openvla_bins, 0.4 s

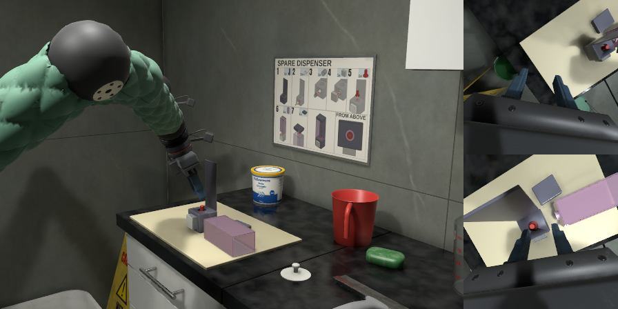R -89 102 1242, 36 88 32, 36 19 -92, 40. L -163 -14 1464, 34 93 12, -20 19 -96, 48. Base. Camera 465, 0 -98 -20

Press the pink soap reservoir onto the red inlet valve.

132 121 111 120 171 164 132 128 128 128 128 128 128 111 128 128 128
